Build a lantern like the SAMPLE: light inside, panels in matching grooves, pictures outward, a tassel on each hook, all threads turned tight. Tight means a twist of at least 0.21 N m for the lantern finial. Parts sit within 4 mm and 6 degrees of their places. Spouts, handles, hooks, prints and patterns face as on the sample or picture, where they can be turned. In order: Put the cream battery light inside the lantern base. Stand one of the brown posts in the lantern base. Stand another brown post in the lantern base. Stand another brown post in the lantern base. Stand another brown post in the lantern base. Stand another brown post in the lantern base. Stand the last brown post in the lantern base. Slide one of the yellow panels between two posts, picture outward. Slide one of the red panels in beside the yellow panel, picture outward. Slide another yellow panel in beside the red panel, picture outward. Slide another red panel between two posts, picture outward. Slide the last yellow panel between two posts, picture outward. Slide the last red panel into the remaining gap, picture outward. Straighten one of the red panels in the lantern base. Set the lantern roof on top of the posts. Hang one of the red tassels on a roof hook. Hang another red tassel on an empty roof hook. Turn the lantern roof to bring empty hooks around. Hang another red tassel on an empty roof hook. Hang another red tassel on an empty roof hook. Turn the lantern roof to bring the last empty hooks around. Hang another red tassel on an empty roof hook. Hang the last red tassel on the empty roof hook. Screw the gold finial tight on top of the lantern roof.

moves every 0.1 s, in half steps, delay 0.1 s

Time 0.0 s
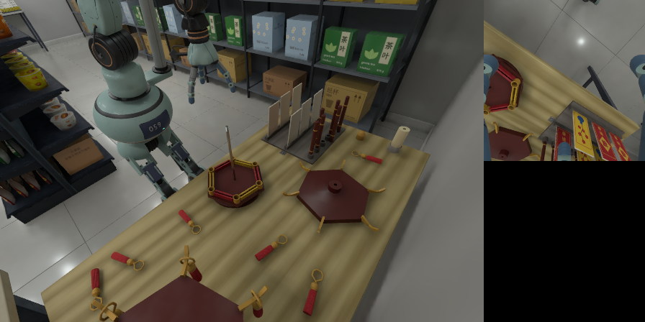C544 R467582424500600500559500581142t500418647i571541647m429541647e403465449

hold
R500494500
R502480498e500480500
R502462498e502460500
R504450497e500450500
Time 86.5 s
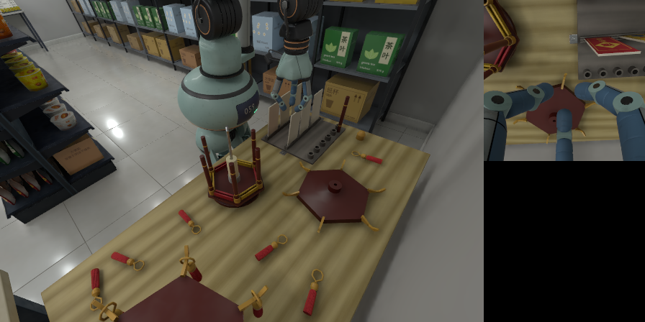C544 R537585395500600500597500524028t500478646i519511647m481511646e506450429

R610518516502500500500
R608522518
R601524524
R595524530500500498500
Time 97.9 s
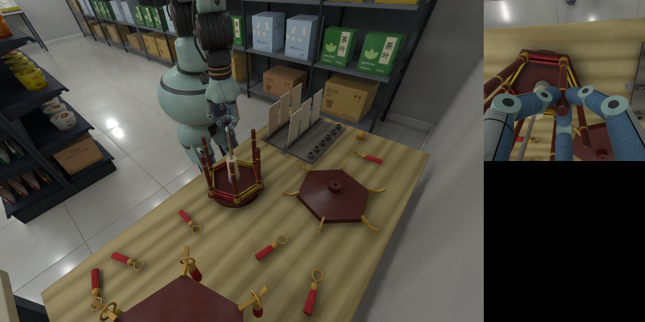C544 R482595388499600500597501524007t500487646i509505646m489506646e473454425

R500526498t500521487i476486481m524484481
R500530500t500520488i474486480m525486481
R500534500
R500536500i475486481
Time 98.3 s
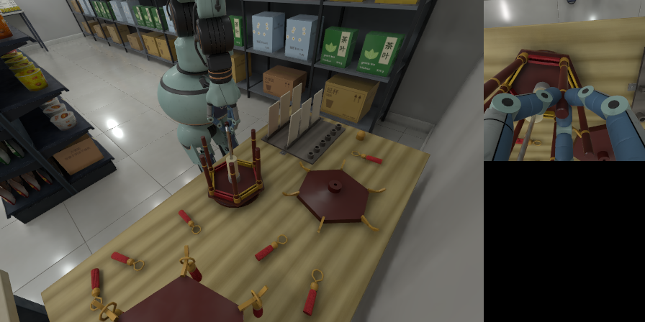C544 R482598388499600500597501524006t500488645i508505645m490506645e474456422

R500530500
hold
R500510502
R500502502
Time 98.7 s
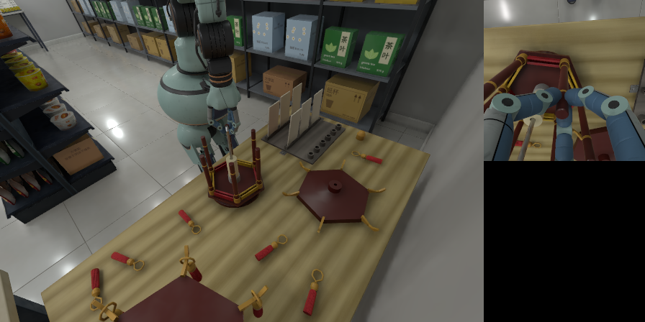C544 R482599388499600500597501524006t500488645i508505645m490506645e475456421

R502502500
hold
hold
R500514500t500521488i473485479m527485480
R500524500t500522486i472484477m528484478
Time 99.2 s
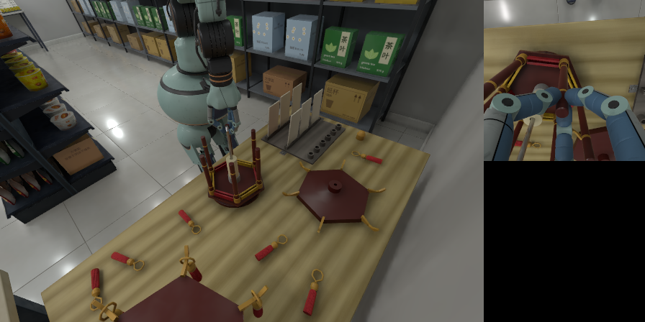C544 R482599388499600500597501524006t500488645i508505645m490506645e475456421

R500524500
Rt500522487
R500510502
R500500502
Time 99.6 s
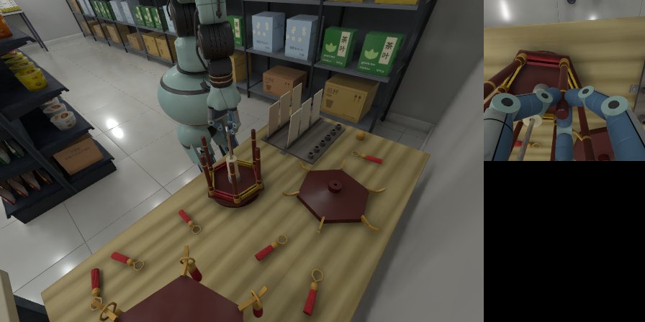C544 R482599388499600500597501524006t500488645i508505645m490506645e475457421

R500498500
R500500500
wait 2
Rt500512494i485491490m516491491
Rt500500499i499500500m501500500
Rt500498500i502501500m498501500
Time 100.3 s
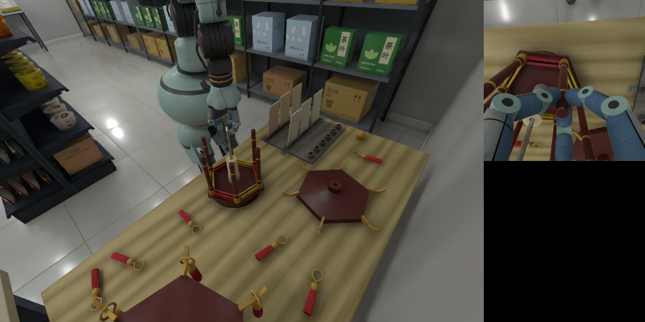C544 R482599388499600501597501524008t500487645i508505646m489506646e475456421

Rt500496500i503502500m497502500
Rt500494501i508504500m495503500
Rt500493500i509505500m494504500
Rt500496501i507504501m496503501
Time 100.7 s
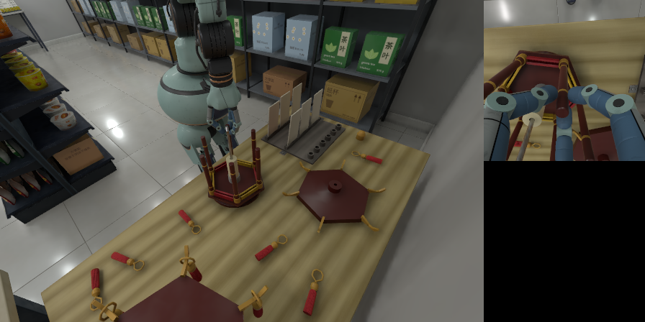C544 R482599388499600501597501524020t500480646i515508646m484509646e475456421

hold
R500486500
R500460500
R502440502500502500500
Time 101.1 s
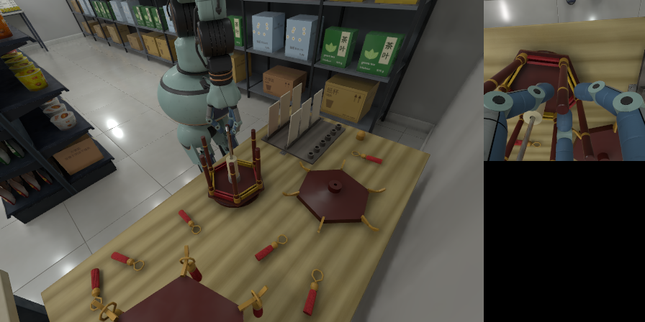C544 R482595388499600501597501524026t500479647i518510646m482511647e473454425

R505434503500506500500
R518450512502512500500
R540478524502518500500
R564500537500524500500
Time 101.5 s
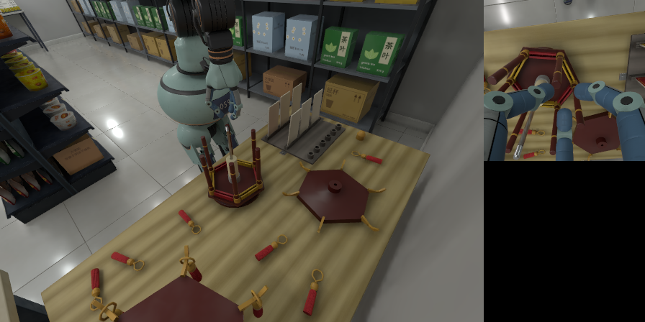C544 R487585391499600501599501515026t500479647i518510646m482511647e472449435

R582510549500532500500
R591514555500536500500
R593516557502536500500
R593516557502536498500
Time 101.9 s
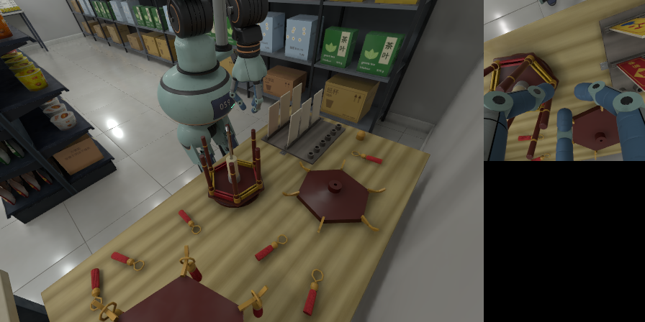C544 R506587402498600501599502490026t500479647i518510646m482511647e480450438

R595516557500538498500
R595516557500536498500
R595516557502536498500
R593516557502536498500
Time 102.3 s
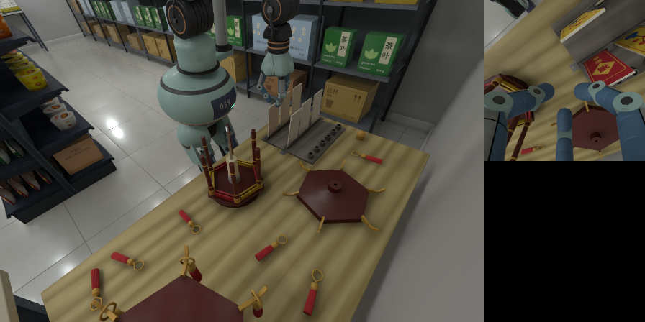C544 R526591415498600500593502463026t500479647i518510646m482511647e491453440

R596518559500538498500
R593518557500536498500
R589516554502534498500
R571516542502528498500
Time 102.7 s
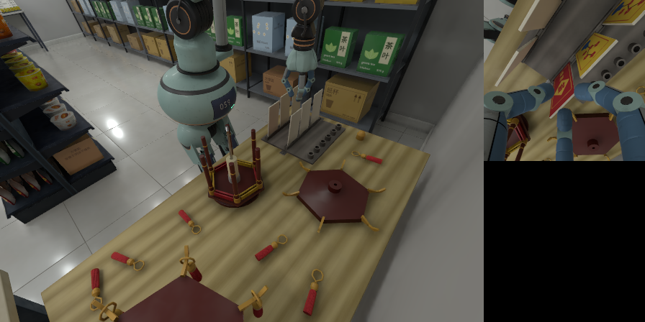C544 R546594427499600500580501440026t500479647i518510646m482511647e503459444

R547516528500518498500
R524514515500510498500
hold
hold
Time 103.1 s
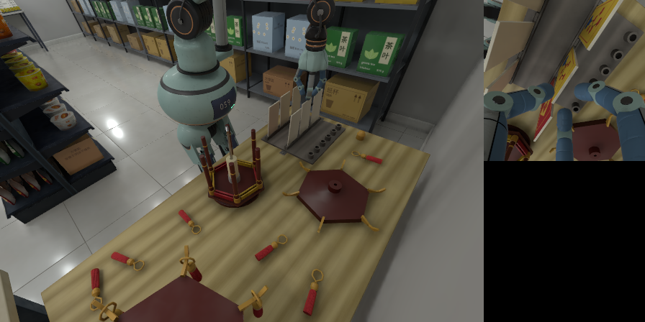C544 R553597431499600500574500432026t500479647i518510646m482511647e508462446

hold
hold
R504514499
R506528497
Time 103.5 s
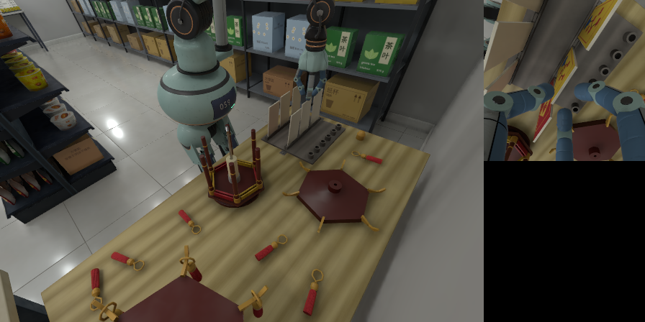C544 R553598431500600500574500433026t500479647i518510646m482511647e508462445

R504536497
R502538498
R500538500
R500534500
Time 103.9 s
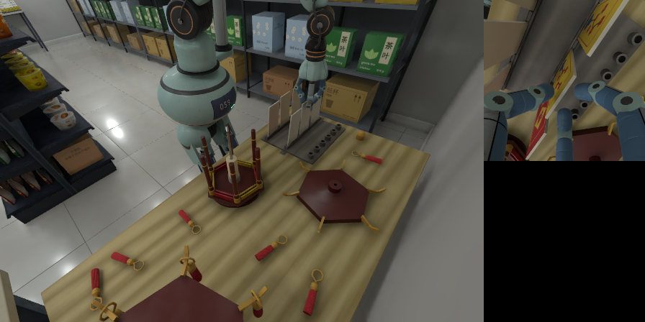C544 R554606430500600500574500433026t500479647i518510646m482511647e514467443

R500520500
hold
hold
Rt500505500i496498500m504497500
hold
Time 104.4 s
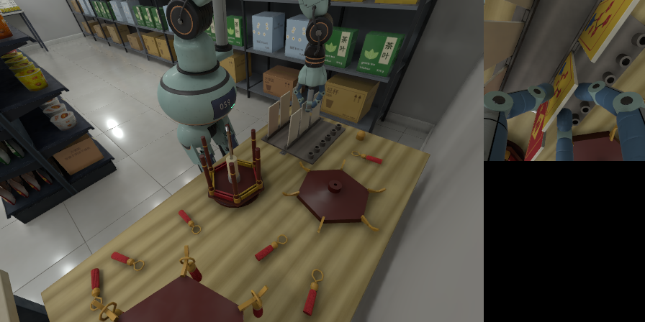C544 R554608430500600500574500433025t500480647i518510647m483510647e516469443

Rt500505500i496498500m504497500
Rt500505500i496497500m505497500
Rt500505500i496497500m505497500
Rt500505500i496497500m505497500
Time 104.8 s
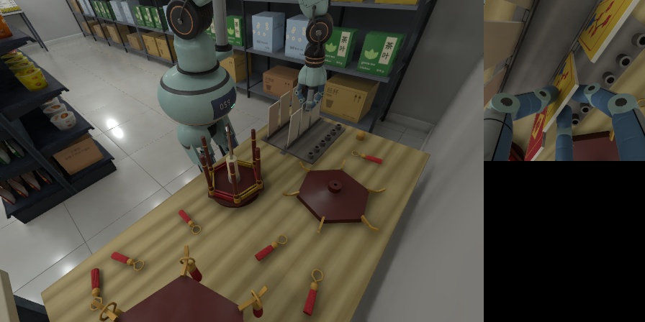C544 R554608430500600500574500433012t500487647i513507647m488507647e515469443

Rt500505500i495498500m505497500
Rt500501500i495498500m505497500
Rt500500499i495497499m501500499
Rt500499499i494496499
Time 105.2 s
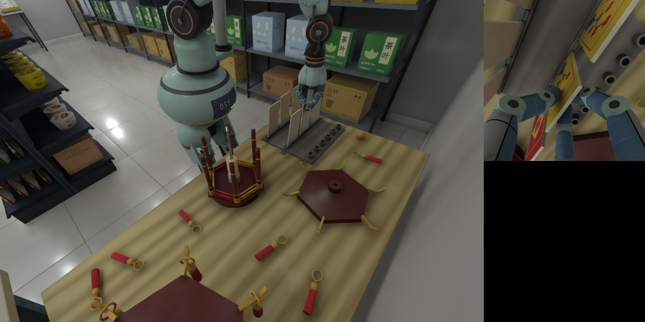C544 R554608430500600500574500433006t500488647i509506647m491505648e515469443

Rt500502499i498498499m503498498
Rt500508497i493496495m509494495
Rt500513495i488493492m515491492
Rt500515492i484490488m517490489
